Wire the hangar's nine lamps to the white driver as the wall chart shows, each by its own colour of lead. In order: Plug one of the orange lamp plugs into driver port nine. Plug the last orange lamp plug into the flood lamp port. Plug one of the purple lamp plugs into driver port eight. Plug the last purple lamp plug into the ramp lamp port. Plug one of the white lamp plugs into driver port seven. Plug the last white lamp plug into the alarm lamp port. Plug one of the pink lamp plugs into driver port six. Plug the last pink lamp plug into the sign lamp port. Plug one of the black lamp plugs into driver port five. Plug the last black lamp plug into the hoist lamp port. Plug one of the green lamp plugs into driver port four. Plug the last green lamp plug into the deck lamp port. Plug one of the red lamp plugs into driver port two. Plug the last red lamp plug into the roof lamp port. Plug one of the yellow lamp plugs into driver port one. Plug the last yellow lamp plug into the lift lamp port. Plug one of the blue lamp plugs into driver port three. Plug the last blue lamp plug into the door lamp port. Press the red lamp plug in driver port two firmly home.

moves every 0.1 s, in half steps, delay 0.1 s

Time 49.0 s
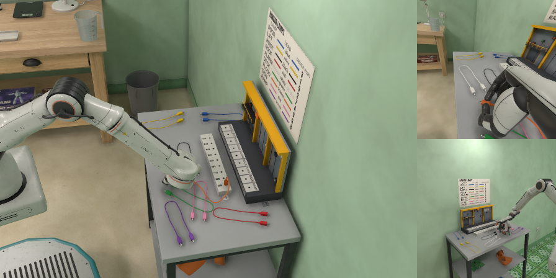C540 R481797551466590528542488590000t525551654i526579657m510562592r486558583l470558575e413679506

R525488499520516476500t502514494i503487493m500502498r499502498l500501498
R524490501516516475500t502515493i503486492
R526490501514518472500t502513494i503487493r500502499
R526490501510520471500t502514494i502486492
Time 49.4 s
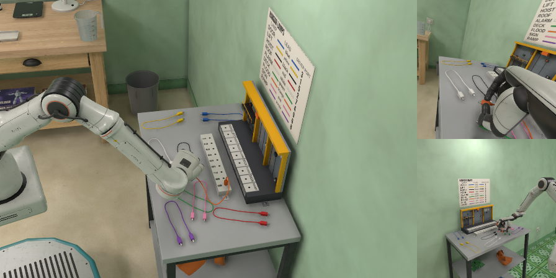C540 R488794552488589543547467582000t525552654i527579657m510564589r485560580l469560572e412677503

R526490501506520471500
R526490503502520470500
R528488504500520471500t502514493
R530486504496520471500
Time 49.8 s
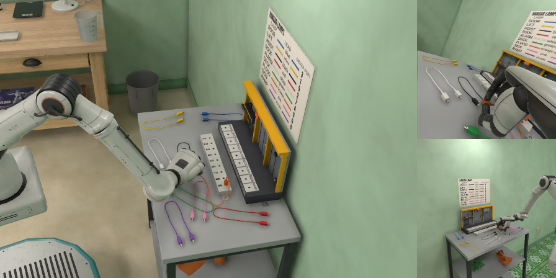C540 R497792553518586547550451571000t525551654i526579657m510564589r486561579l469560572e408672503

R528490504492518472500t502512494i502487493
R528490504490518471500t502513494
R529488506485520472500
R529488506483518474500
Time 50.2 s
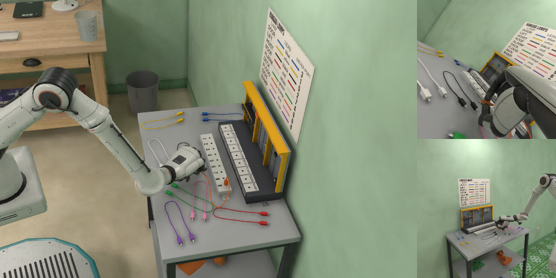C540 R504790553539583539549445568000t525551654i526579657m510564589r486561579l469560572e407670506

R529486506481518473500t502514493i503486492
R532488505479518475500
R531488507476516479500
R531486507476516479500
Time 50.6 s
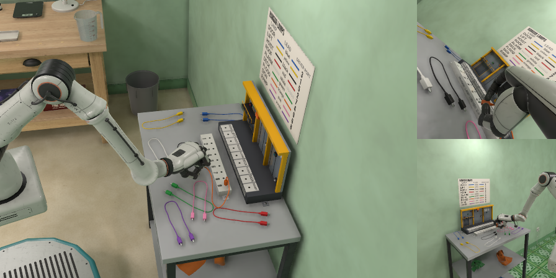C540 R513787553559578521548446569000t525551654i527579657m510564589r486561579l469560572e404668512

R533484507474516478500
R533486507473516482500
R535486507471518484500
R535486507470518486500
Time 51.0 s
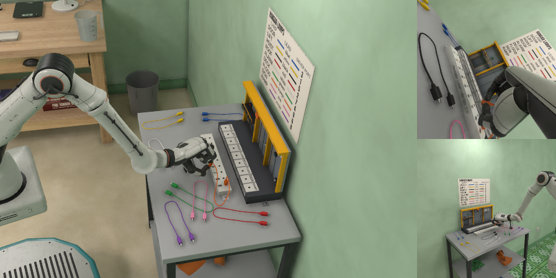C540 R522784553571570496550454573000t525551654i527579657m510564589r486561579l469560572e403667520

R539484510470516486500
R541484511472516488500
R545482510469518491500
R545482510471520494500
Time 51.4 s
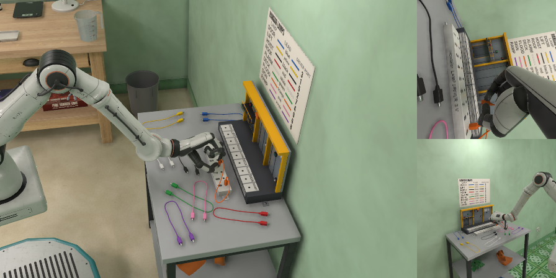C540 R531781553575560472556466575000t525551654i527579657m510564589r486561579l469560572e404670528

R547480510472520496500
R547482510473518500500
R547482510479516504500
R543482509483514505500
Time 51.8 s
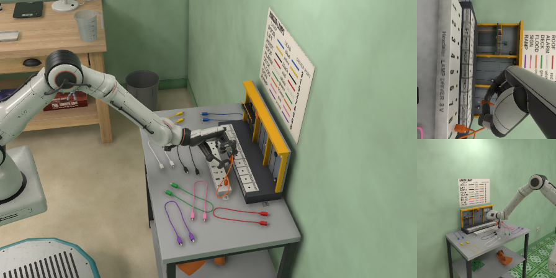C540 R541778553570553452566479572000t525551654i527579657m510564589r486561579l469560572e406673533

R541482509487510503500
R535486507491508504500
R528494504493504505500
R520502504495502503500
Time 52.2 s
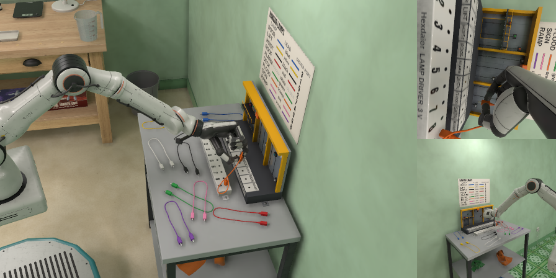C540 R549775554562550440573490568000t525551654i527579657m510564589r486561579l469560572e409679537

R512502502
hold
Rt502510496i501490494
Rt502506498i501493497
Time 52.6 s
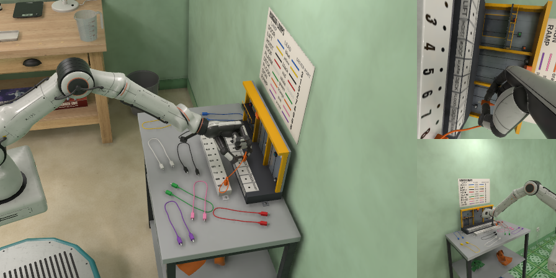C540 R552776555561550438574493567000t525551654i527579657m510564589r486561579l469560572e411682538

hold
hold
R498514500
R496532499t501508496i501491495
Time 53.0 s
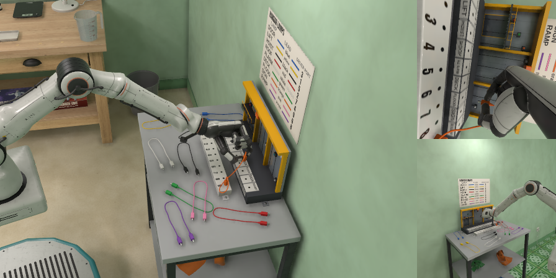C540 R552776555561550438574493567000t525551655i527579657m510564589r486561579l469560572e411683538

R498538500t501510495i501490494
R498532500t501509496i501491495
R498526500
R498520500
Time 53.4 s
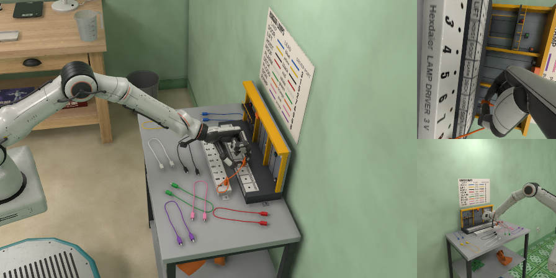C540 R552783555561550438574493567000t525551654i526579657m510564589r486561579l469560572e413686539

R498514498
R498510498
R498508498500500498500
R497508497503500497500
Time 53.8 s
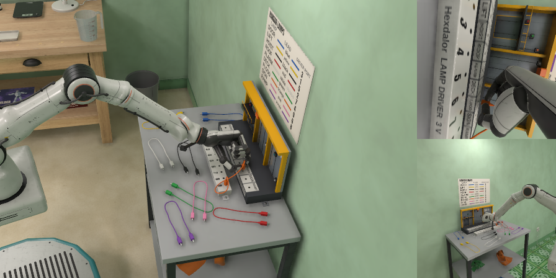C540 R552787555561550438574492567000t525551654i526579657m510564589r486561579l469560572e414689540

R497508497503500497500t501510496i502490495
R497510497503500497500t502512494i503488493
Rt502514493i503486492
Rt503516493i503484491
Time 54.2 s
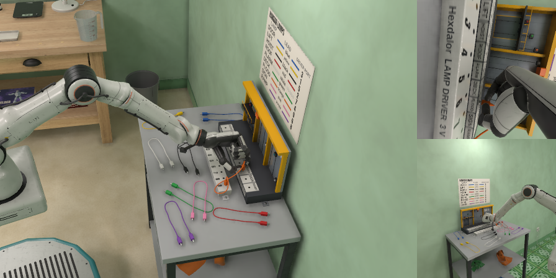C540 R551788555563549439574489567000t525551654i527579657m510564589r486561579l469560572e414689540

Rt503518491i503482489
Rt503519491i502480488
hold
R497506495502500498500
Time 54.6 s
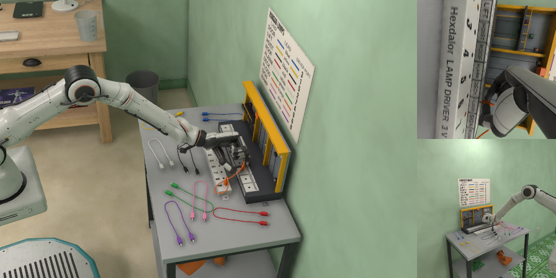C540 R551789555563549439574489567000t524552654i526579657m510564589r486561579l469560572e414690540

R495510493505500495500
R495512493505500495500
R495514493505500497500
R495518495502500498500
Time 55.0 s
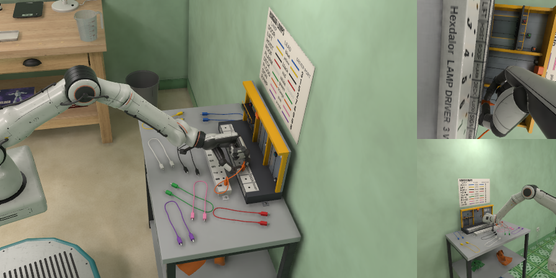C540 R551789555564549441573484566000t524552654i528579657m510564589r486561579l469560572e415690539

R495520495502500498500
R495522493502500498500
R495522493502500498500
hold
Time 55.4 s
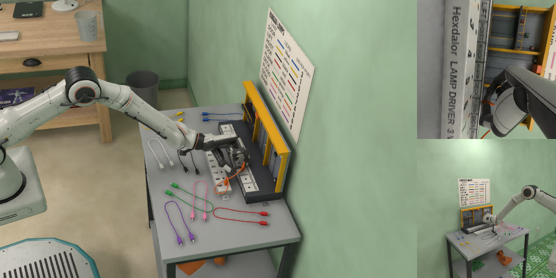C540 R551790555566549443572481566000t523552654i528579657m510564589r486561579l469560572e415691539

hold
R497508493497500505500t506518491
R499504496492500509500
R498500498492502509500
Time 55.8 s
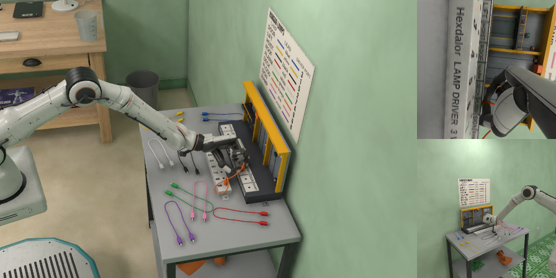C540 R551790555565549442573483567000t523552654i528579657m510564589r486561579l469560572e415691539

R498498498492500509500
R498498498
hold
hold
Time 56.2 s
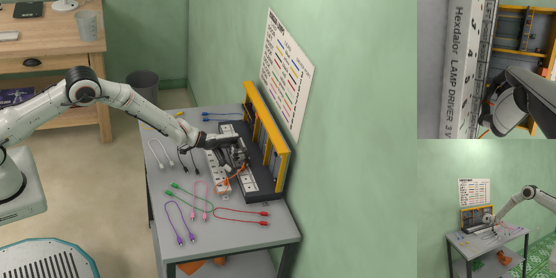C540 R551790555563549440573489567000t525552654i528579657m510564589r486561579l469560572e415690540

Rt503510496i501489494
Rt499500500i500499500
Rt500499500i500501500
Rt500498500i500502500
Rt500498500
Rt500497500i500502500
Rt500493500i499509499m500499506r500498505l501498505
Rt500495500i498510499m500499508l500498504
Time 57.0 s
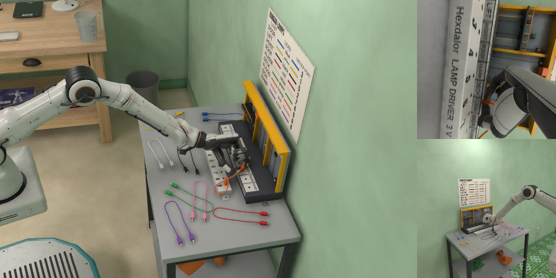C540 R551790554563549440573489567002t524549654i528582657m510564589r486561579l469560572e415690540

Ri497506499m499499508r500496506l501497508
Ri498500500m499500508r500498507l500499505
Rm500499508r500499506l500500504
Rm500500503r500501505l501500502
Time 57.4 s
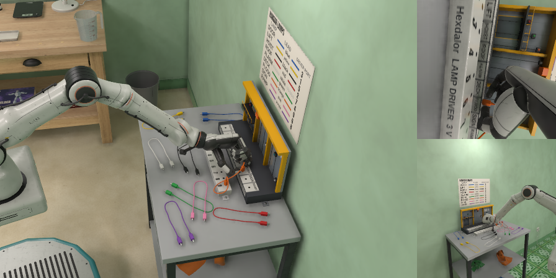C540 R551790554563549440573489567011t524544654i525591656m509562599r486557587l469556580e415690540

R490490508m500500503r500500503l501500502
R473476523500496502500r500500503l501500502
R455468539500492502500l500500502
R442468551499490504500m500500501l500499502
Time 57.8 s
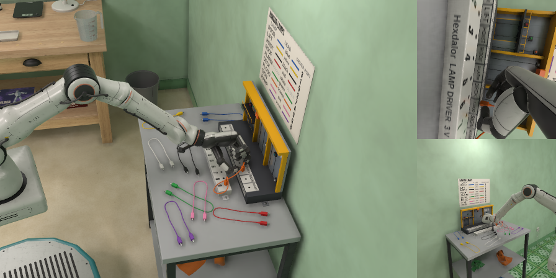C540 R548787558564550441572490569010t524544654i525590657m509562604r486557593l470556583e411685541

R441476549503496505500
R449484528514508503500
R460494508524518503500l501500500
R469498493526522501500
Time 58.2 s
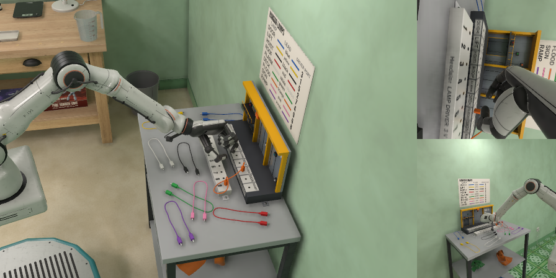C540 R536783567563555445572486568010t524544654i525590657m509562605r486557594l469555584e405677543

R474498488527524500500
R477500485527524500500
R477500485527526500500
R476500487525526499500
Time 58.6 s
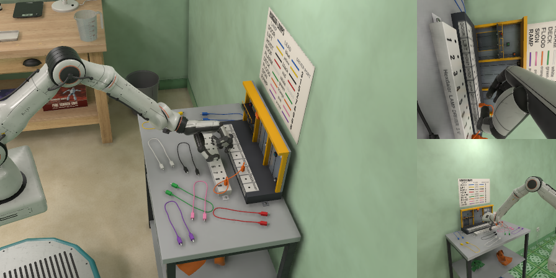C540 R530784565554566448582473550010t524544654i525590657m509562605r486557594l470556584e403675543

R476500489525526499500
R476500487525524499500
R476500487523524499500
R474500486523526497500
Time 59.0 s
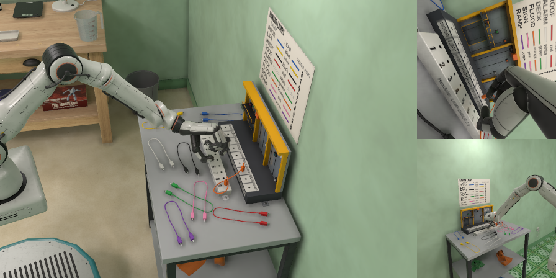C540 R526784563546575452589465531010t524544654i525590657m509562605r486557594l470556584e401673543

R474502486523526497500
R476502487523526497500
R476500487521526496500
R474500486521526496500
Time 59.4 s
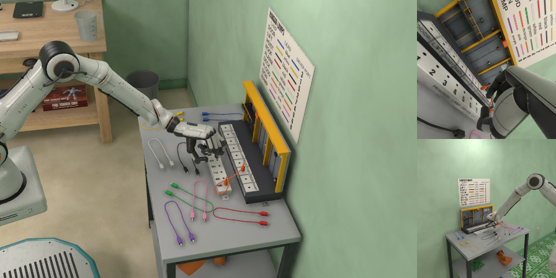C540 R519785560539583460591458503010t524544654i525590657m509562605r486557594l470556584e399671544

R474500486521528496500
R474500488521528496500
R474502488521528496500
R474502486521528496500
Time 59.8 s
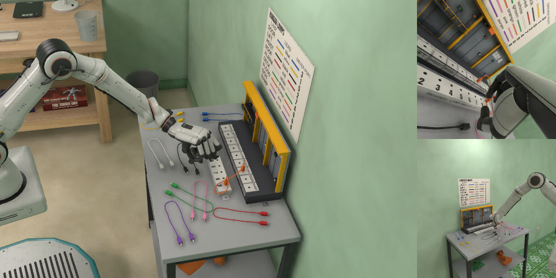C540 R513786558535588468587457477010t524544654i525590657m509562605r486557594l470556584e397669544

R476500487519528496500
R476500487520528494500
R477502485520528494500
R477502485520528494500
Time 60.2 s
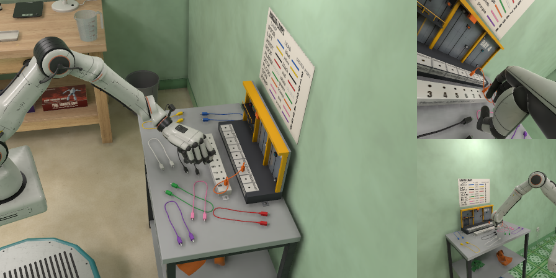C540 R509786556533591475579459455010t524544654i525590657m509562605r486557594l470556584e396669544

R477502483518528494500
R477502481515530495500
R478502471517532495500
R478502459515532495500
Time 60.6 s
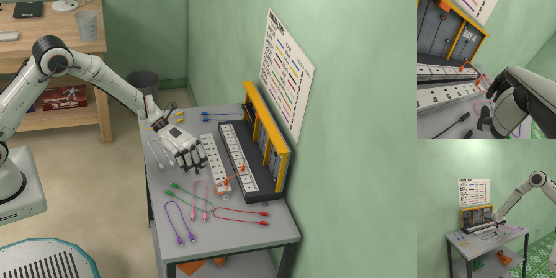C540 R504787553533592481565463434010t524544654i525590657m509562605r486557594l470556584e395668545

R479502446513532495500
R483504443511532496500
R486504440511532496500
R486504440511534494500
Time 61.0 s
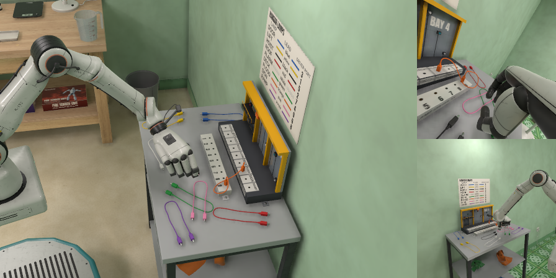C540 R499788543534593484545469416010t524544654i525590657m509562605r486557594l470556584e395667542

R486504440509534494500
R486504440508534493500
R488504442508534493500
R488504442509532494500
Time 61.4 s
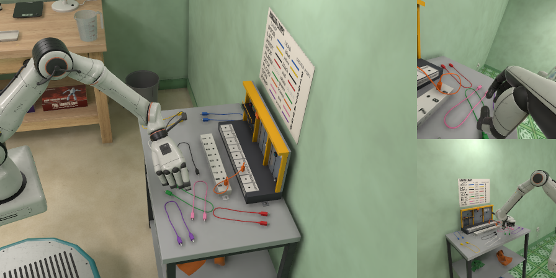C540 R496789528535592483518475405010t524544654i525590657m509562605r486557594l470556584e398667538

R488504442509534494500
R487502444508534491500
R487502444506534491500
R487504446506532493500
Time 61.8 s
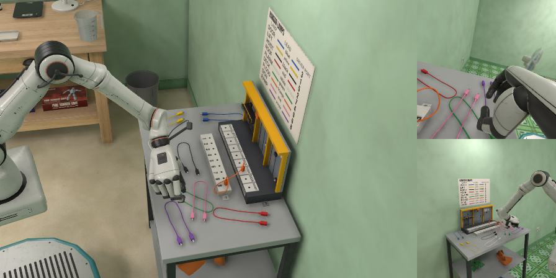C540 R494790516536591481492482402010t524544654i525590657m509562605r486557594l470556584e400667533

R487504446506534493500
R489502447506534491500
R489502447506534491500
R487504446506534491500
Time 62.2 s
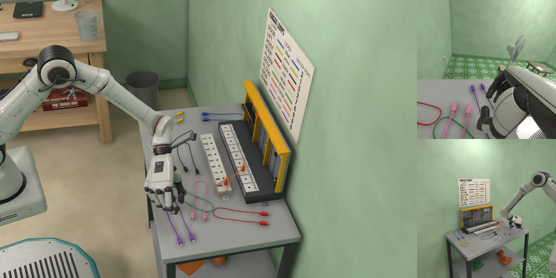C540 R491791506537590477469488406010t524544654i525590657m509562605r486557594l470556584e402668530

R488504448504532493500
R490502453504530493500
R489502457504528493500
R490502461504526493500
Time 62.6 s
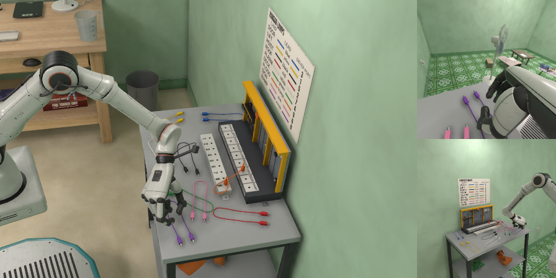C540 R489792493536588471444495417010t524544654i525590657m509562605r486557594l470556584e405670524

R493502468503522495500
R495500474501516496500
R495500483501512496500
R495498493
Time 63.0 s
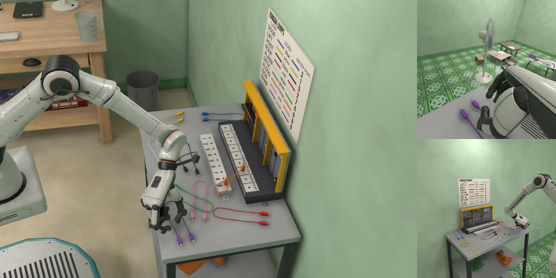C540 R487793486535588467432499427010t524544654i525590657m509562605r486557594l470556584e407672522

hold
R498498500
hold
hold
R510510484500494500500
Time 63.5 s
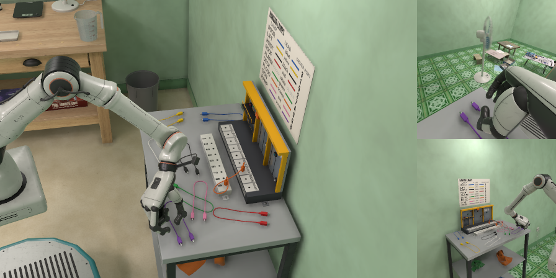C540 R487793486535587467431500428010t524544654i525590657m509562605r486557594l470556584e407671522

R521522470500488500500
R519530467500488500500
R516532475500490500500
R509530486
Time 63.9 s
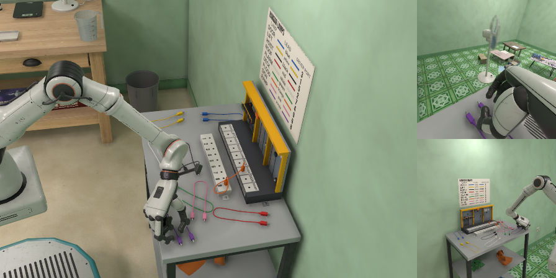C540 R492799480537588470437500422010t524544654i525590657m509562605r486557594l470556584e410675519

R503526495500496498500
R500518498
R498510500
R498502500
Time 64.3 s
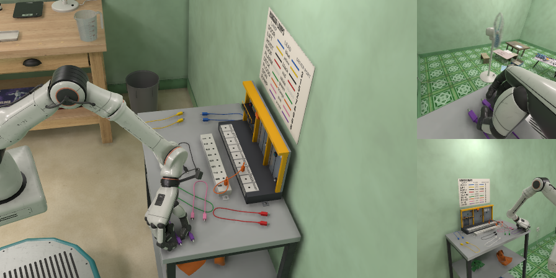C540 R492804479538588470438500421010t524544654i525590656m509562605r486557594l470556584e412677519

hold
Rt500500501
hold
R498502502500504500500t500502500i500498500
R497502503500516500500t500504500i500495500
R497502505500526500500t500504500
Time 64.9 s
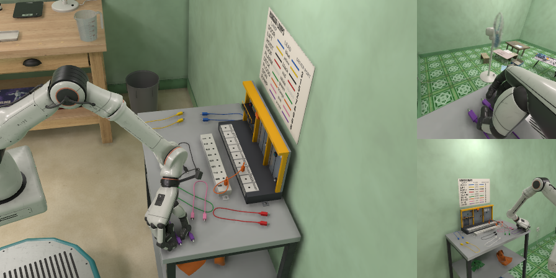C540 R492804479538587469436500423009t524545654i525589656m509562605r486557594l470556584e413678519

R497502503500520500500i501495500
R498502502500508502500t500503500i501495500
hold
Rt499503500i500495500
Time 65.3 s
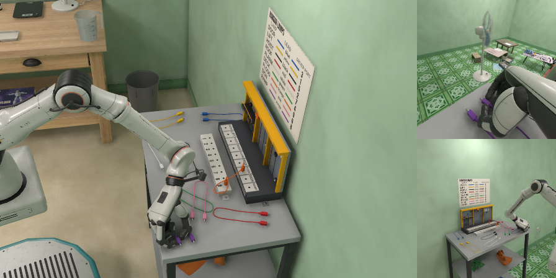C540 R492804480533588465428500431002t525549654i526582657m509562605r486557594l470556584e415681519

R497502497500500500500t500499500i500499500
Rt500505498i501494497m500500498r500500498l500500499
Rt501511495i502489494m500500495r500500496l500500496
Rt501515494i502486493r500500496l501500496
